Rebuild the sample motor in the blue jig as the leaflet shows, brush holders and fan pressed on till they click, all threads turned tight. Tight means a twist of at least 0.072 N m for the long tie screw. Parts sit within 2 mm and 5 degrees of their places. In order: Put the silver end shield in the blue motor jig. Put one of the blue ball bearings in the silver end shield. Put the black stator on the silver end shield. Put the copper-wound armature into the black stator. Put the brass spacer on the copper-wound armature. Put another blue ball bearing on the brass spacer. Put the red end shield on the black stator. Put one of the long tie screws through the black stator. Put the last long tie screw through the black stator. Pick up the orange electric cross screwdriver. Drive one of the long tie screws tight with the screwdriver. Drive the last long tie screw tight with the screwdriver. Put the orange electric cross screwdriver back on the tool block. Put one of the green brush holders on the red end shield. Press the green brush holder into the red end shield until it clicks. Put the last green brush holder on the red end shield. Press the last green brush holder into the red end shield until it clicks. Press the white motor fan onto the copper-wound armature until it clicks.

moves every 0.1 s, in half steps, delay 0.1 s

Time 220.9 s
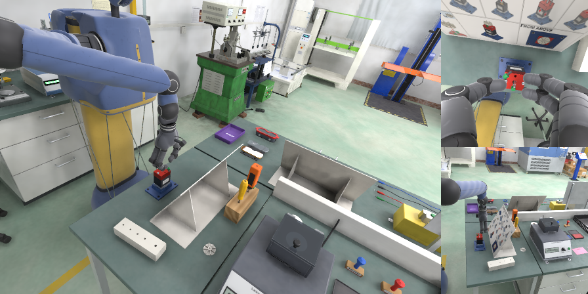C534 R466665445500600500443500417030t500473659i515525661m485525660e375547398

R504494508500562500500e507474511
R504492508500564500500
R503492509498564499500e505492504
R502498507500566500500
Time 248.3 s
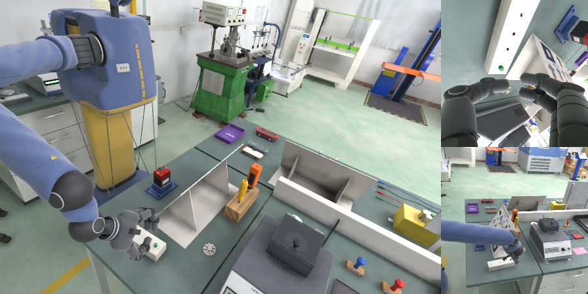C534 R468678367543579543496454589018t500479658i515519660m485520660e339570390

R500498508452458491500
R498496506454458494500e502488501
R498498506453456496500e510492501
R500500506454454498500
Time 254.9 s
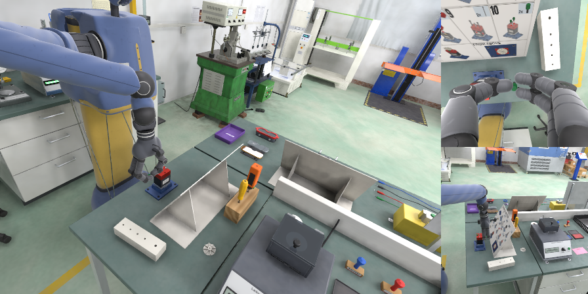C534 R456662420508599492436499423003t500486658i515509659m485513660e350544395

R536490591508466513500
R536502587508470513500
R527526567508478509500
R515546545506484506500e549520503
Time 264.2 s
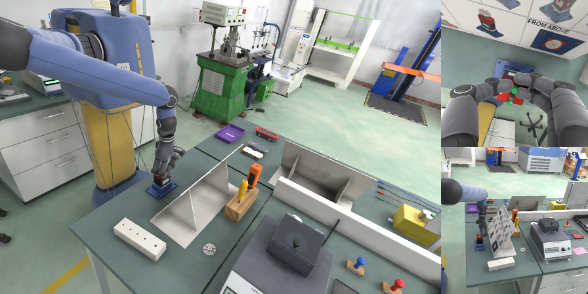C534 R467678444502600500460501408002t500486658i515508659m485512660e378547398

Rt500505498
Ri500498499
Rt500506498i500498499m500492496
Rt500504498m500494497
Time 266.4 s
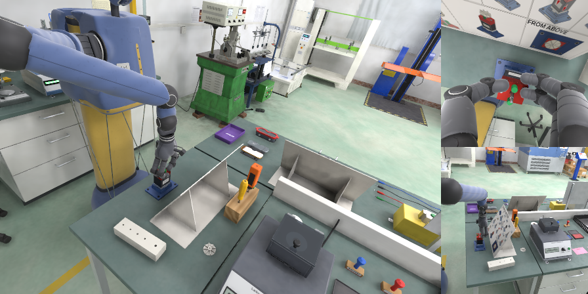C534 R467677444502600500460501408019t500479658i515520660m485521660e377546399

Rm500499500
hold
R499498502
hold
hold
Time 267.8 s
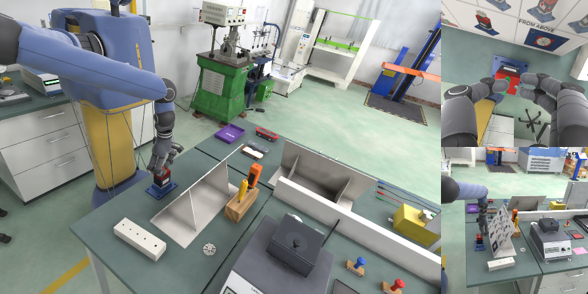C534 R463672440500600501460501408019t500479658i515520660m485520660e373544398

R501512504
R501512504
R499510502
R497512501t500499501
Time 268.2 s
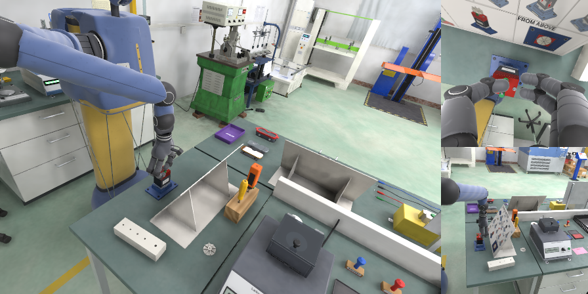C534 R463674440500600501460501408018t500480657i515520660m485520660e373546398

R497514501t500499502
R497518501
R498518499t500498504
R498520499497500501500t500497505
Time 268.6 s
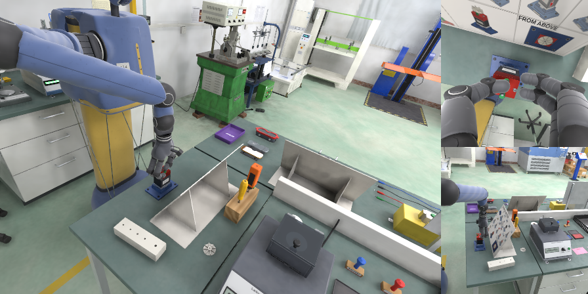C534 R463676441500600501460501408017t500481655i515520660m485520660e373547397

Rt500497506
Rt500496507
hold
Rt500495507
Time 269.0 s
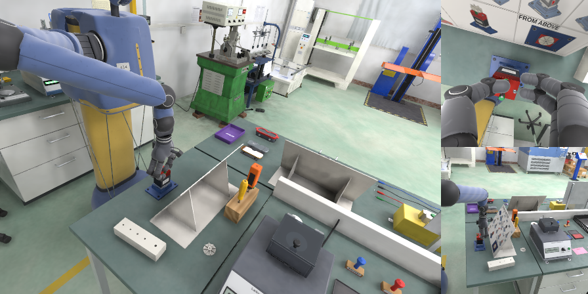C534 R463676441500600501460501408017t500481656i515520660m485520660e374548397

Rt500495507
Rt500494507
R498508499t500489507i500505500m500504500
R498482499t500478507i500513500m500513500e499486504
R500448500t500474506i500513500m500513500e491468508
R510412495497502501500t500477503e488452513
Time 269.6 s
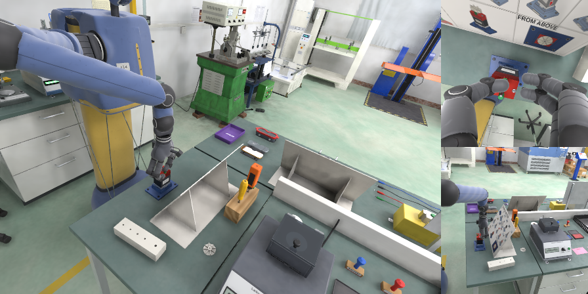C534 R463674440500600501460501408037t500468663i515527660m485527661e372544398

R520388483497504501500t500498497e485446514
R537388461497506501500t500508496e495452515
R553402443499506502500t500510496e509456518
R566420429499506502500e526466519
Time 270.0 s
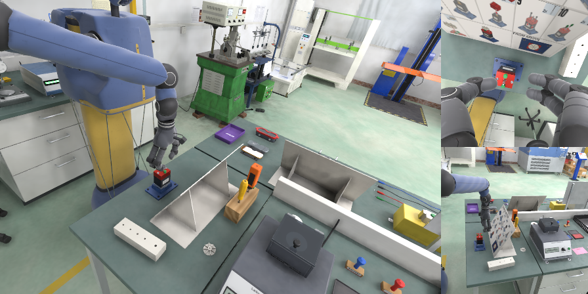C534 R469652434500600500457500410050t500461661i515533660m485533660e371533402

R573430420500506500500e538472520
R578440418498506499500e548478521
R579448414498506499500e558484522
R580458412498506499500e569490526
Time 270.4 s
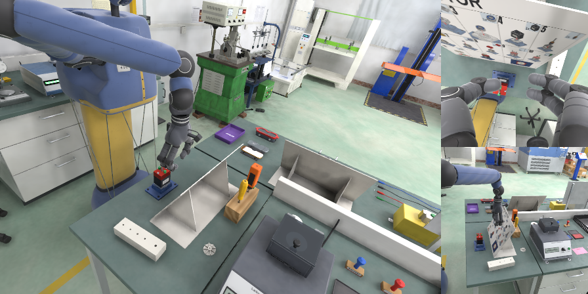C534 R482640419500600501454501411047t500464659i515533660m485533661e377529405

R583468411498506499500e580476540
R583478409496506499500e591478545
R586482407496506499500
R584498407496506499500
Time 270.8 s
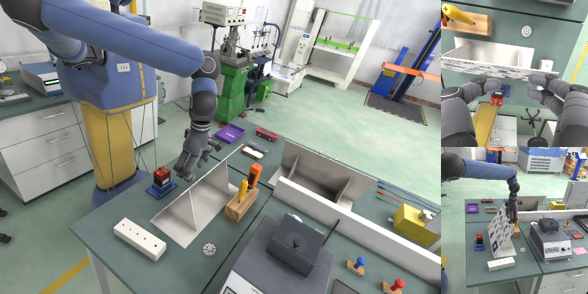C534 R500633400499600502450501413047t500464659i515533660m485533661e393524413

R583516409496506499500
R571546420496508499500
R557574438496506499500
R530598465
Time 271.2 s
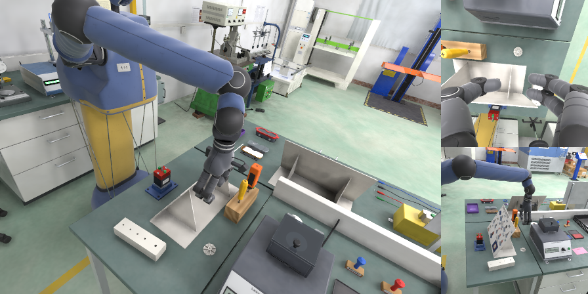C534 R518638379499600502445501416047t500464659i515533660m485533660e419536421

R507612490
R496618501
R495620503
R497618503
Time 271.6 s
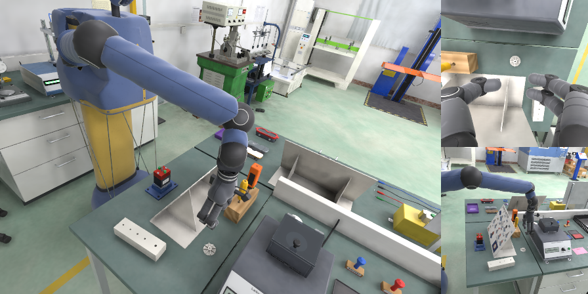C534 R521661375499600501445500416047t500464659i515533660m485533660e422549418

R498612506
R498596506
R497576503
R497542503
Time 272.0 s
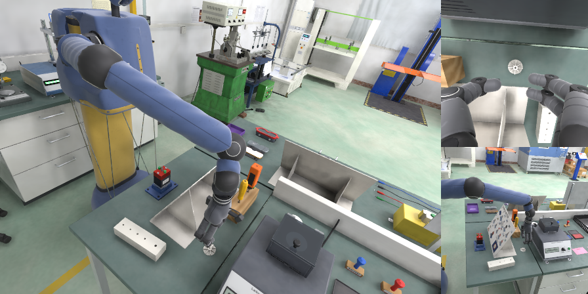C534 R521684376499600500445500416047t500464659i515533660m485533660e424562416

R497512503
hold
hold
R501520503498502499500
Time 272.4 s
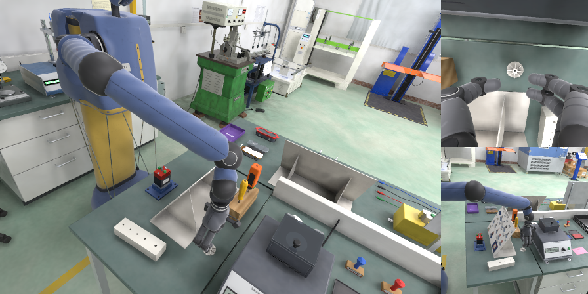C534 R521688376499600500445500416047t500464659i515533660m485533660e424563416

R504546501
R506566502500502500500
R504568499500504500500
R501556503
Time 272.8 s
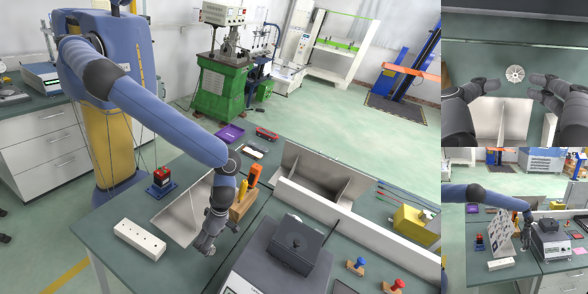C534 R522698375499600500444500417047t500464659i515533660m485533660e427571417

R499536504
R499514504
hold
hold
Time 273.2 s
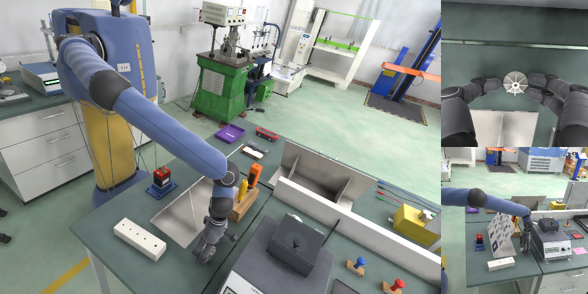C534 R522706375499600500443500418047t500464659i515533660m485533660e428575417

hold
hold
Rt500504500i500495500m500495500
R499494504
Ri500495500m500495500
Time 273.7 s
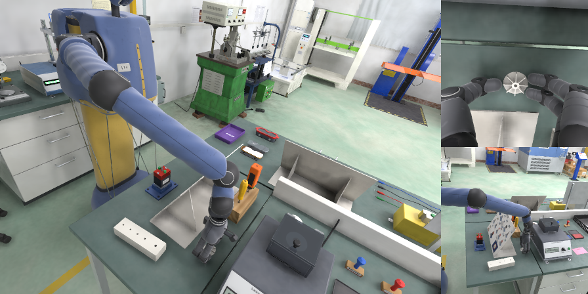C534 R522706375499600500443500418043t500466659i515531660m485531660e428575417

R499494504501502498500t500505500i500495500m500495500
Rt500505500i500495500m500495500
R497498501500500500500t500500499i500499500m500499500
Rt500502498i500498498m500497498
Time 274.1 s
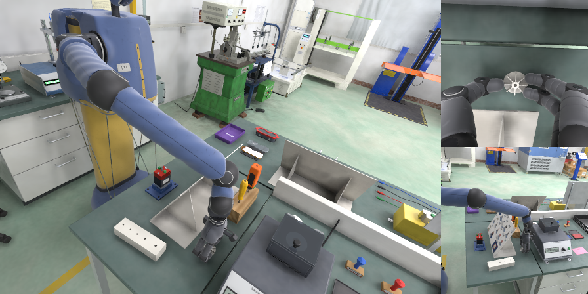C534 R522705375500600500442500418036t500469659i515527661m485527661e427575416

hold
Rt500504499i500497499
Rm500497499
R499494504
R499476504
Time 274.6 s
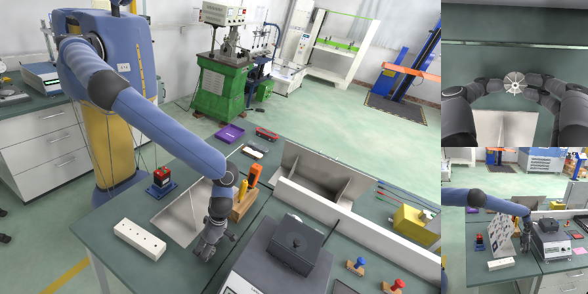C534 R522705375500600500443500418035t500470658i515527660m485527660e427575416

R499454504
R499428502t500503499i500497499m500497499
R499408502t500504499
R499394502i500496499m500496499
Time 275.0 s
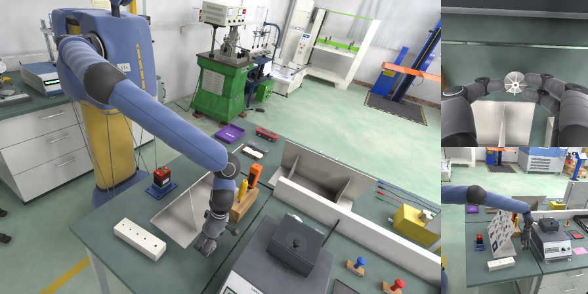C534 R522692375500600500443500418033t500471659i515526660m485526660e424566416

R499388504t500505498
R499386504t500506498i500495499m500495499
R499386504t500507497i500494498
R499388504
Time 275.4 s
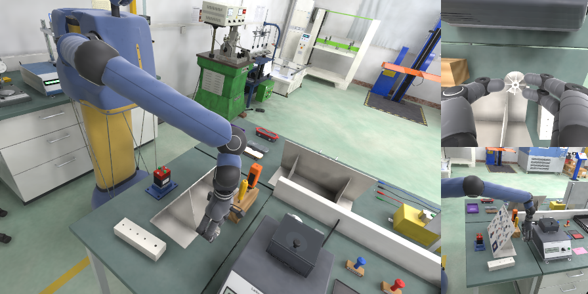C534 R522672375501600500443500418033t500471659i515526660m485525660e422555416

R499388504498500499500t500508497i500493497m500494498
R498388508494500494500
R493388510488500486500t500509496i500492497m500493497
R489386513483498482500
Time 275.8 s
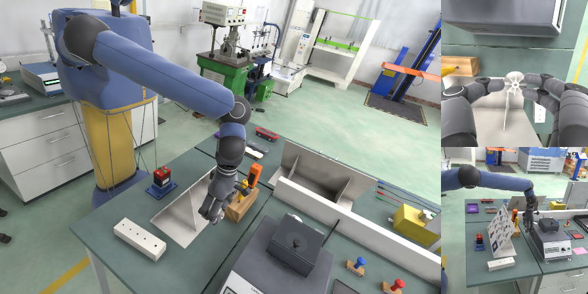C534 R521646376506600495442499418032t500471659i515526660m485525660e412538416

R483390520481498479500
R473402538482500478500t500510495i500491496m500492496
R456418553483500480500
R442442570485500483500
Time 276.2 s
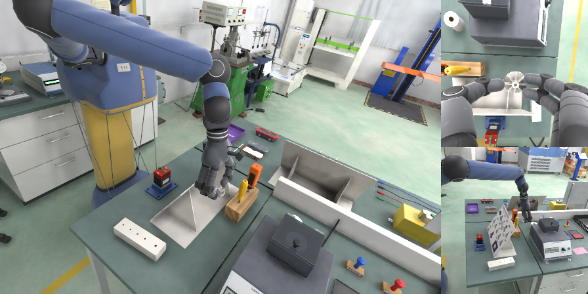C534 R516626382521596481443496418032t500471659i515526660m485525660e390525411

R433466580488500486500
R427486586492500487500
R425500585491498489500
R427510586491498489500
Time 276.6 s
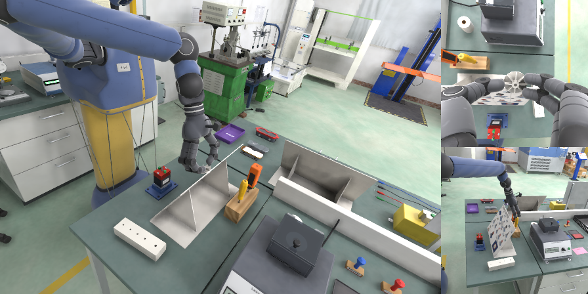C534 R501622399531591473442495418032t500471659i515526660m485525660e370522406

R429518587494500492500e443506486
R431528585502500501500e466504494
R434536582511500512500e489506496
R438546577515500517500e499510496
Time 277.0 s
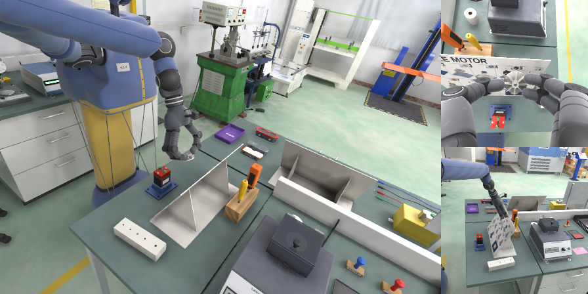C534 R487627416532590472442495418032t500471659i515526660m485525660e361522405

R441552574517500520500
R442556572517500520500
R444558571517500518500
R444560571515500517500
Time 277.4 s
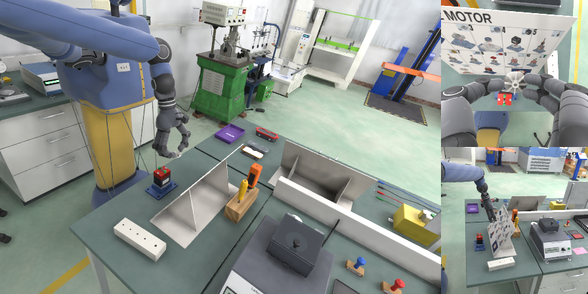C534 R475639431521596482443498418032t500471659i515526660m485525660e363525404

R444560572514500517500e517522493
R444562571514500517500e519522493
R446566567515500517500e516532488
R454570555515500517500e521540486
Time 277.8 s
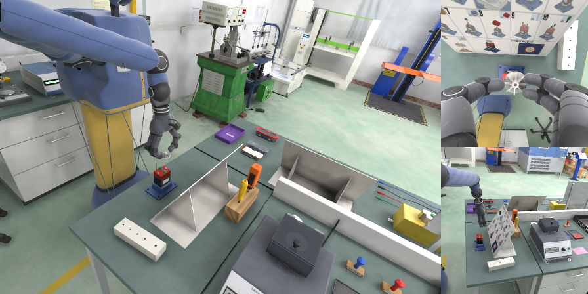C534 R463653445510599491443499418033t500471659i515526660m485525660e367530402

R462572542515500517500e525544487
R473562525512500514500e524540491
R483548514507500511500
R491526508
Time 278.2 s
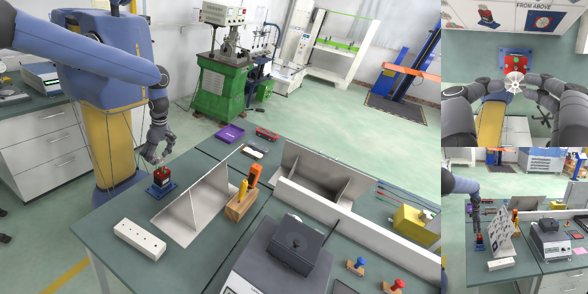C534 R457667451500600499443500418033t500471659i515526660m485525660e372537401

hold
hold
hold
R513498493
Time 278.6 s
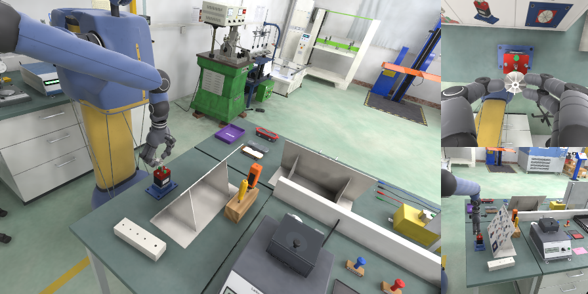C534 R456668452499600500443500418033t500471659i515526660m485525660e373537400

R526498485499500497500m500492497
R528502484
R521506488
R511504493
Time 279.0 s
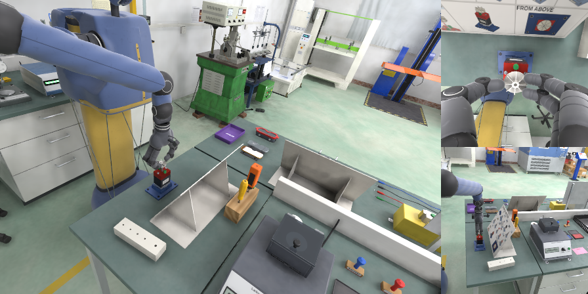C534 R461669448500600500443500418032t500471659i515526660m485525660e375539400

R504500499499500497500
hold
R499496504
hold
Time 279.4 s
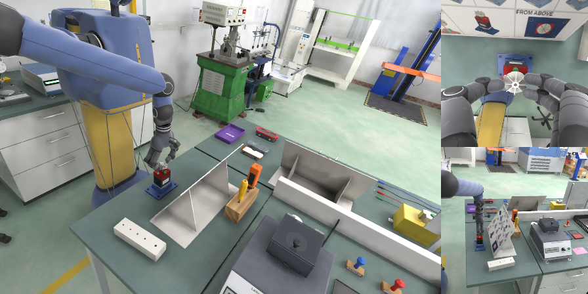C534 R462669448501600499443500418032t500471659i515526660m485525660e375539400

hold
hold
R499498504497500501500
R499500504
R499504504
